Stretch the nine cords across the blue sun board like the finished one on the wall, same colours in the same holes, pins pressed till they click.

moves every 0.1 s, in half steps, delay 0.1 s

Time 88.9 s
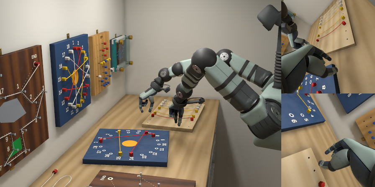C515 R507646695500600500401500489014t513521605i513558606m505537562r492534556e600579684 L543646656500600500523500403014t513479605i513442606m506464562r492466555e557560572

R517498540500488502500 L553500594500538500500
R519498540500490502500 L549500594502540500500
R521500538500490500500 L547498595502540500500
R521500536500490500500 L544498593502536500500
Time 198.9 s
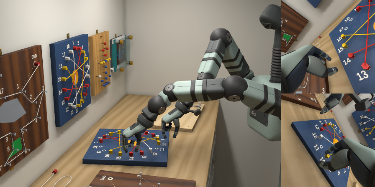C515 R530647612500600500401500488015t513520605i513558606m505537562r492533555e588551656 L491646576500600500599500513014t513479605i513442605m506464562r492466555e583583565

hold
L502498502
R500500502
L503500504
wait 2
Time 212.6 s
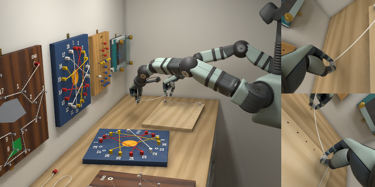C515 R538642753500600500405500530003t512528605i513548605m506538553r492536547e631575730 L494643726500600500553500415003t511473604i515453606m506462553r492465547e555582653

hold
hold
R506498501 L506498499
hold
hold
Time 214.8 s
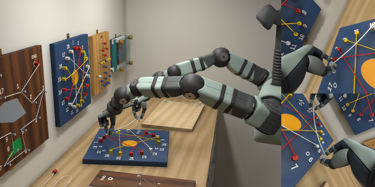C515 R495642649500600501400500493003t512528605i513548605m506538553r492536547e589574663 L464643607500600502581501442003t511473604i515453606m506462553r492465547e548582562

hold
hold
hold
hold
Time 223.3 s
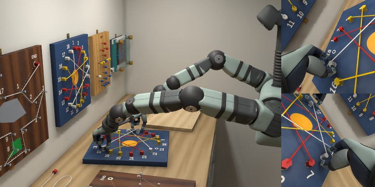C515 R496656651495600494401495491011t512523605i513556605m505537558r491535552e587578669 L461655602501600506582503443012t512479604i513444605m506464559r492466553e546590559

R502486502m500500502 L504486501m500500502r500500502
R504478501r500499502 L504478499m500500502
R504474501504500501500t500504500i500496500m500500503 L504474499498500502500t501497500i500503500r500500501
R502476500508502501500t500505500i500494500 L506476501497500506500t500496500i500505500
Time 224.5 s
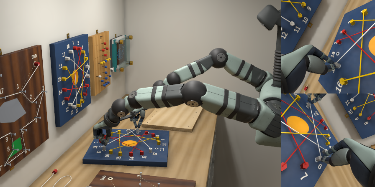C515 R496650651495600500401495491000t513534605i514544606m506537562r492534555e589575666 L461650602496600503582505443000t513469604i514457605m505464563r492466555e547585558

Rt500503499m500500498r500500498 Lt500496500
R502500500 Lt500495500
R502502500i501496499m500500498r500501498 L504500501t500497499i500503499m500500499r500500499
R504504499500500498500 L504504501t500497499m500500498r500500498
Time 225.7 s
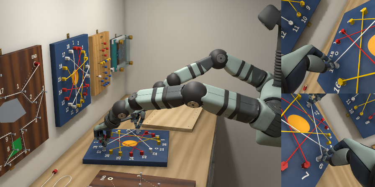C515 R496652652495600500401495491000t512535604i514543605m506537559r492535552e588576666 L462651602495600503582506443000t512466605i514457605m505464559r492466553e547587558

R502528502500514498500t501503499 L502524498498486498500t501497499
R504530499500524498500 L502524500498476498500
R504532499500532498500 L502524500500468498500i501504499
R504534499499536496500 L502522500499464496500e498506514
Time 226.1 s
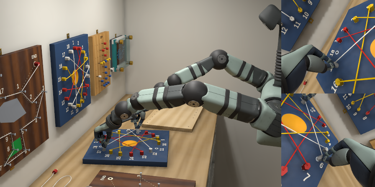C515 R496652652494600500400494504000t511535604i514544606m506537559r492535552e588576664 L462652602494600503589507454000t512466604i514457606m505464559r492466553e547586559

R504534499499538496500 L502522500497462496500
R504532499499532496500 L502522500497468496500
R504532499499524496500e490524485 L502522500497476496500
R504532499499516496500e490524497 L502522500499484496500
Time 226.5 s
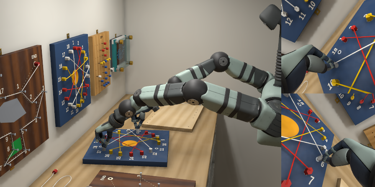C515 R496652652494600502405494529000t509536604i514544606m506537559r492535552e586579657 L462652602494600502597507478000t511466604i514457605m505464559r492466553e547586563

hold
hold
hold
Re493516509
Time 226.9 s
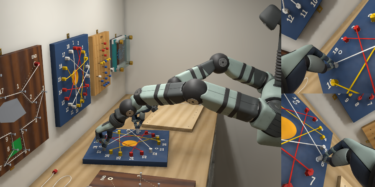C515 R496652652494600502406493532000t509536604i514543606m506537559r492535552e586579657 L462652602494600502598507481000t511466604i515457605m505464559r492466553e547586564

R504532497e488524518
Re487528524
Re487530524
Re487532524
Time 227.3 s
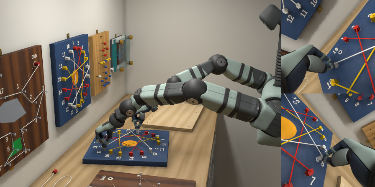C515 R496652652494600502406493532000t509536604i514544606m506537559r492535552e585582662 L462652602494600502598507481000t511466604i515457605m505464559r492466553e547586564

Re488532520
R504532499499504496500
R502530498497508496500 L502520500
R502528498499516496500 L502518500
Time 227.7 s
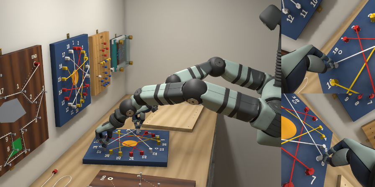C515 R496652652494600502407494535000t509536604i514544606m506537559r492535552e584585663 L462652602494600502598507481000t511466604i514457605m505464559r492466553e547586564

R502528498499524496500 L502516500
R502528498499528496500 L502514500
R502528498500528498500
R501526496500520498500
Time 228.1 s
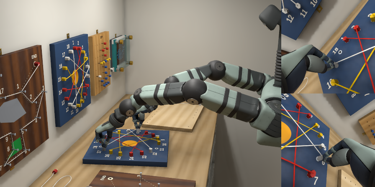C515 R496652652495600503415494552000t508536603i514543605m506537559r492535552e583589656 L462652602494600502598506481000t511466604i514457605m505464559r492466553e547586564

R501526496498510498500
R502526498498498498500
R502526498500488498500
R502526498499478496500
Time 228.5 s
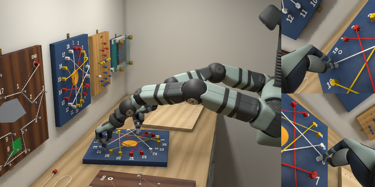C515 R496652652495600503415494553000t508536603i514543605m506537559r492535552e583589655 L462652602494600502598506481000t511466604i514457605m505464559r492466553e547586564

R500526498499470496500
R500526498500464498500
R502526498500462498500
R502526498498462498500
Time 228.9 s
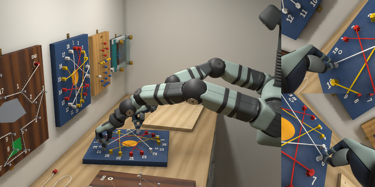C515 R496652652495600502406494535000t508536604i514543605m506537559r492535552e584585662 L462652602494600502598506481000t511466604i514457606m505464559r492466553e547586564

R502526498500464498500
R502522500500468498500
R502520500500474498500
R502520500500484498500
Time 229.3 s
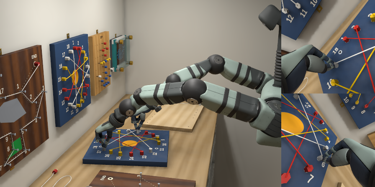C515 R496653652494600501401494510000t509535604i514543605m506537559r492535552e585583671 L462652602494600502598506481000t511466604i514457605m505464559r492466553e547585564

R502520500500496498500
R502520500500512498500
R502520500500526498500
R502520500500532498500
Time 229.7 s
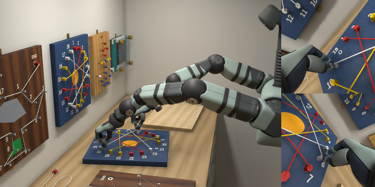C515 R496653652494600501402494517000t509535604i514543605m506537559r492535552e585583669 L462652602494600502598506481000t511466604i514457605m505464559r492466553e547585564

R504520497500532498500
R504520497500522498500
R502520500500510498500
hold
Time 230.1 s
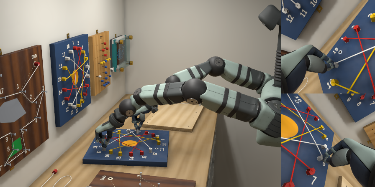C515 R496653652495600502405494532000t508536604i514542605m506537559r492535552e584584664 L462652602494600502598506481000t511466604i514457605m505464559r492466553e547585564

L502514500
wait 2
R502514500 L502510500
R502506500497500496500 L502504500497500496500
R502492500497500494500 L502490500497500494500
R506476499497498494500 L502478502497500494500i500503499
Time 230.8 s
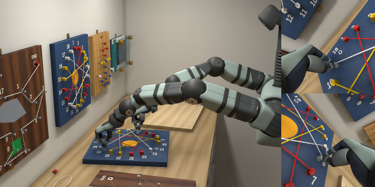C515 R496653652496600501405496532000t509535604i514542605m506537559r492535552e584584663 L462652602496600501598504481000t511466604i515458605m505464559r492466553e548585565

R514464500499492496500t504499500i500501500m500500501r500500501 L505468509499500496500t501501500i499498500m500500501
R523462503500486498500t503492501i499509501m500500502r500499502 L510466517499502496500t501508500i499490501m500500502r500500502
R533476506500476498500t502487500i498515500m500500503r500499503e514476547 L514478526t501512500i499485500m500500503r500500503
R537492507500470498500t501488500i499514500 L513492535500504498500t501511500i499485500
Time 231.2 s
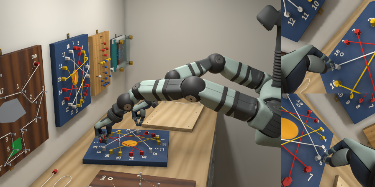C515 R499647652499600501403499525000t512531605i514547606m506537560r492534554e587578669 L462647604499600501598501480000t512470605i514455606m505464560r492466554e549583568

R541498507498464498500 L514500543500504500500t500507500
R543500504500462500500 L514500543500504500500
R543498504500462500500 L518498544500504500500
R543500502500462500500 L520498544500506500500
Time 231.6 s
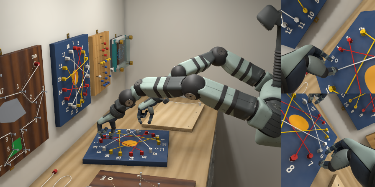C515 R507646653500600501400500499014t513521604i513558606m506537562r492534555e593573681 L464646613500600500597500478014t513479605i513442605m505464562r492466556e549583573

R541500503500460500500 L520500546
R539500503500460500500 L520500546500504500500
R537500503500462498500 L522498546500504500500
R537500503500462498500 L524498545500506502500
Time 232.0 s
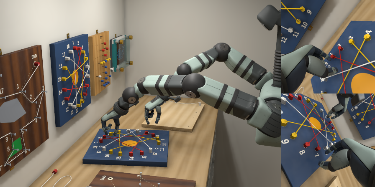C515 R515646653500600500404500471015t513521604i513558606m506537562r492534555e598571690 L468646623500600500597500474014t513479605i513442605m505464562r492466556e551583579

R534500502500462500500 L524498545500506502500
R534498502498462500500 L524500545500504500500
R531498502500462500500 L526500543500504500500
R529500502500464500500 L526500541500504500500
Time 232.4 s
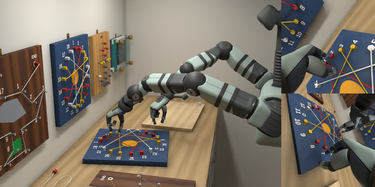C515 R522646653500600500416500446015t513521604i513558606m506537562r492534555e602571696 L473646632500600500596500471014t513479605i513442605m505464562r492466556e552583584

R522500499500470500500 L523498533500504500500
R518500500500478500500 L519498524
R512500498500486500500 L512498513500502500500
L507500505
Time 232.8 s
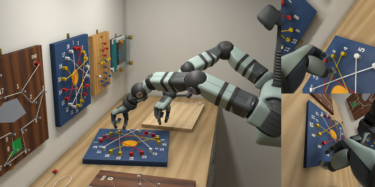C515 R526646654499600500429500430015t513521604i513558606m506537562r492534555e603571699 L477646639500600500595500469014t513479605i513442605m505464562r492466556e554583587

R502498500
hold
hold
hold
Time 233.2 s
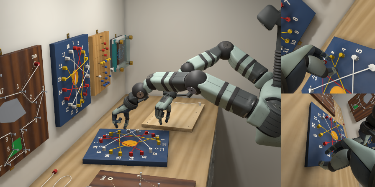C515 R526646654500600500429500429015t513521604i513558606m506537562r492534555e603571699 L477646640500600500595500468014t513479605i513442605m505464562r492466556e554583587

hold
hold
R501500496 L501498496
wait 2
L504500497
hold
B500499499
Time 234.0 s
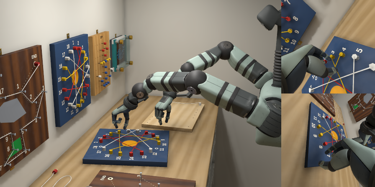C515 R526647653500600500429500429015t513521604i513558606m506537562r492534555e603571699 L477647639500600500595500468014t513479605i513442605m505464562r492466556e554583587

B501493490
B503482473
B504470455
B504462442
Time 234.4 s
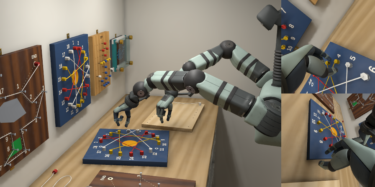C515 R530646667500600501425500434015t513521604i513558606m506537562r492534555e611571708 L480647657500600501592500462014t513479605i513442605m505464562r492466556e554583600

B505459437
B505461441
B504468452
B502479468
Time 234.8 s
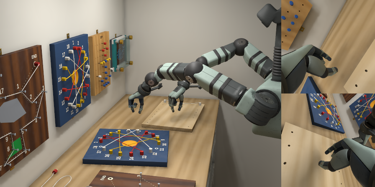C515 R548647705499600499415499448015t513521604i513558606m506537562r492534555e633571729 L497647703500600500585500447014t513479605i513442605m505464562r492466556e559583632

B501490485
B503492487
B508484473
B513472454
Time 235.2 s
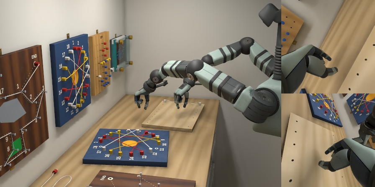C515 R553646713500600501412500453015t513521604i513558606m506537562r492534555e641571736 L502646714500600501581501442014t513479605i513442605m505464562r492466556e561583643

R508502517498500500500 B515463441
B516459437
B515462442
R500494488 B512470454
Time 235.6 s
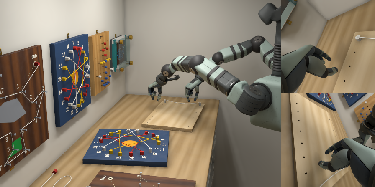C515 R576647750500600499405499469015t513521604i513558606m506537562r492534555e664571754 L526647760499600499570500428014t513479605i513442605m505464562r492466556e569583677

B507482470
hold
hold
hold
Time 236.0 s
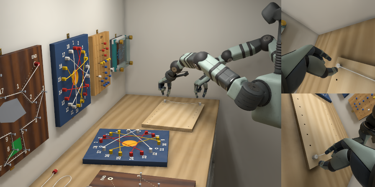C515 R583646758500600500403500474015t513521604i513558606m506537562r492534555e672571758 L533646770500600500566500425014t513479605i513442605m505464562r492466556e573582686

hold
hold
hold
hold
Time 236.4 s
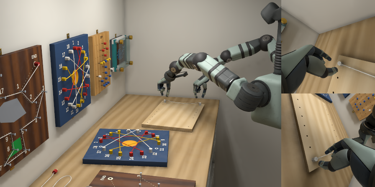C515 R583647758500600500403500474015t513521604i513558606m506537562r492534555e672571758 L533647770500600500566500425014t513479605i513442605m505464562r492466556e573583686

hold
R501502494 L502502498
R501508494 L503508504
R501518496 L503518506
